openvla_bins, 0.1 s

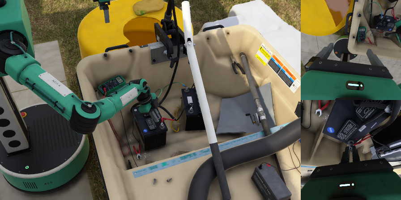R 32 90 1601, 43 72 54, 37 -69 62, 10. L -220 -414 1557, 1 68 73, 31 69 -65, 110. Camera 1436, -1 -68 -73

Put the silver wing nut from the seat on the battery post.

133 130 127 128 128 128 0 128 128 128 128 128 128 255
